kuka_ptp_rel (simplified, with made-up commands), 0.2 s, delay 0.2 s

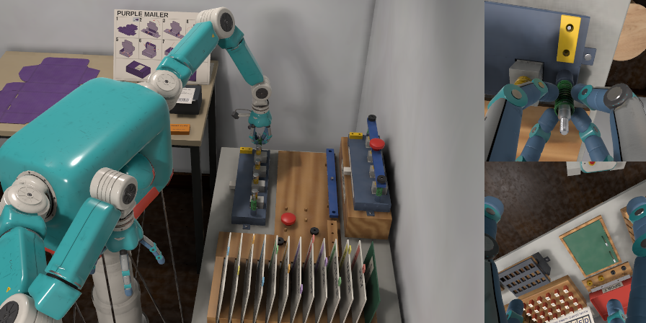R joints 68 64 -27 136 -64 115 -128, 282 -248 401, 0 0 -100, 79 62 0, 126, tips 0 -73 123, 72 0 123, 0 72 123, -72 0 123. L joints 62 109 -128 94 123 -28 -45, 159 682 83, 1 0 -100, -97 26 -1, 20, tips 0 17 123, 17 0 123, 0 -17 123, -16 0 123. Torso joints 554. Base. Camera 896 -935 1388, -35 70 -62, 89 45 1

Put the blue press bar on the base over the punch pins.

L: PTP_REL {A1 0.31, A2 0.81, A3 0.35, A4 0.44, A5 -0.86, A6 -0.68, A7 0.45}
L: GRIP(25.4)
